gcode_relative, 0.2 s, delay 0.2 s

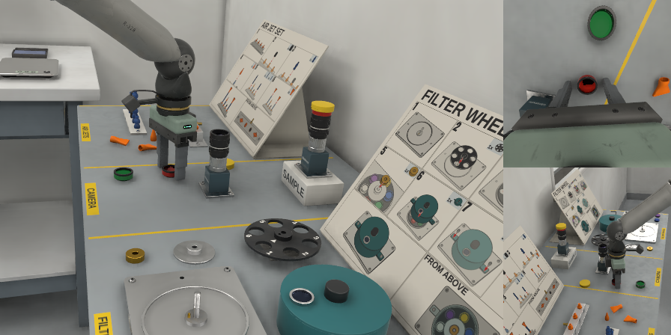R 618 250 877, 0 0 -100, -32 95 0, 60. Camera 431 -694 1292, 33 86 -39, 94 -32 9

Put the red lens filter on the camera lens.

G91 G1 X0.0 Y0.0 Z0.0 A0.0 B0.0 C0.0 S0.0
